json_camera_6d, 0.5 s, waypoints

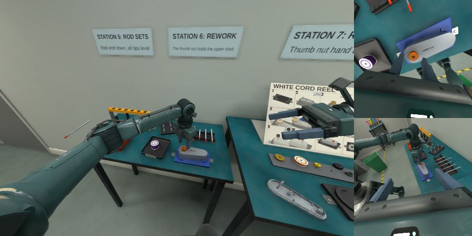R 317 21 365, -86 20 47, 35 -42 84, 110. L 36 131 598, 1 83 55, 66 41 -63, 45. Base. Camera 529, 0 -84 -55
{"right": {"position": [0.317, 0.021, 0.365], "rotation": [-0.367, -0.884, -0.291, 0.353, -0.421, 0.835], "gripper": 0.110}, "left": {"position": [0.036, 0.131, 0.598], "rotation": [0.753, -0.367, 0.546, 0.658, 0.413, -0.630], "gripper": 0.045}, "base": [0.000, 0.000, 0.000]}

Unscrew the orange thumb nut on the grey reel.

{"right": {"position": [0.317, 0.021, 0.365], "rotation": [-0.367, -0.884, -0.291, 0.353, -0.421, 0.836], "gripper": 0.110}, "left": {"position": [0.036, 0.152, 0.609], "rotation": [0.753, -0.368, 0.546, 0.658, 0.412, -0.630], "gripper": 0.005}, "base": [0.000, 0.000, 0.000]}
